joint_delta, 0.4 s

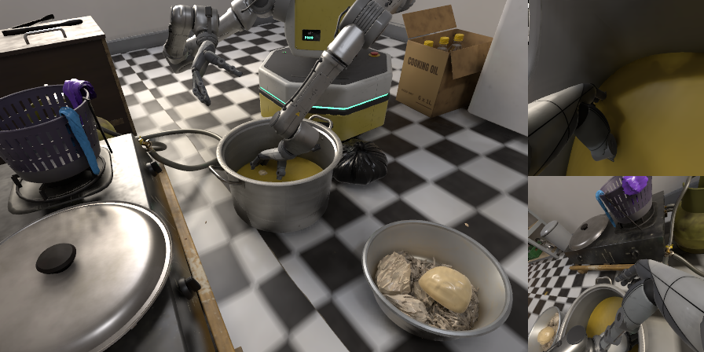R joints 22 58 2 126 -120 81 -68, 558 -238 366, 38 78 -50, 69 -60 -41, 104, tips 9 -10 133, 25 112 135, 7 113 135, -11 113 131. L joints 97 7 -130 69 -156 -25 -140, 565 -115 33, 28 -19 -94, 57 82 0, 79, tips 11 -3 134, 25 -98 135, 6 -98 135, -11 -98 131. Torso joints 6. Camera 1409 136 742, -75 -24 -61, -26 96 -5

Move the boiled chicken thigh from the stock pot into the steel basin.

L500500500500500500500487t501495500i500508500m500508500r500508500
